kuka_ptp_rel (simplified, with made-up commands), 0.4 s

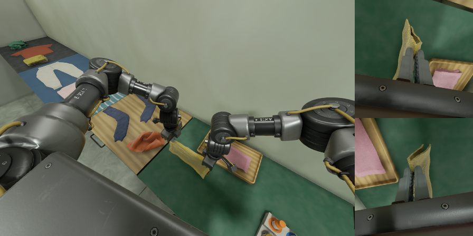R joints 87 -5 -115 98 -68 -12 115, 432 2 191, 10 -2 -100, -97 22 -10, 4. L joints 84 32 -110 108 -67 -17 61, 480 221 190, 9 -2 -100, 97 -22 9, 5. Torso joints 921. Base. Head 25 48. Camera 121 33 815, 61 28 -75, 42 -91 0

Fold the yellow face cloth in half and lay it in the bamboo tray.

R: PTP_REL {A1 0.09, A2 7.58, A3 -2.37, A4 -1.89, A5 2.20, A6 -7.52, A7 -10.03}
R: GRIP(5.8)
L: PTP_REL {A1 -1.37, A2 -8.60, A3 1.08, A4 -11.93, A5 4.93, A6 -3.60, A7 -3.40}
L: GRIP(5.5)
SET_torso({t1 2.6})
